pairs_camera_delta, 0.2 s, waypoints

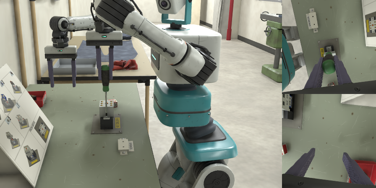R -339 -43 1446, -1 95 31, -100 2 -8, 82. L -133 -67 1240, -1 95 31, -100 2 -8, 29. Base. Camera 538, 1 -95 -31

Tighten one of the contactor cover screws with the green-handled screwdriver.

R: position x=+0 y=+0 z=+0 rotation rx=-0.1 ry=+0.0 rz=+0.0 | L: position x=+1 y=+3 z=+0 rotation rx=+0.0 ry=+25.2 rz=+8.1 grip=-10 | base forward=+0 left=+0 turn_left=+0.0
